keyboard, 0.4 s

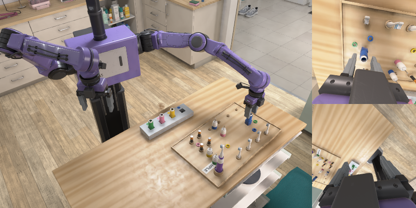R -254 638 735, 0 100 0, -99 0 13, 94. L 438 917 964, 0 100 0, -80 0 -61, 44. Base. Camera 1004, -3 65 76, 100 5 0

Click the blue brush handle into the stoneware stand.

L> f19
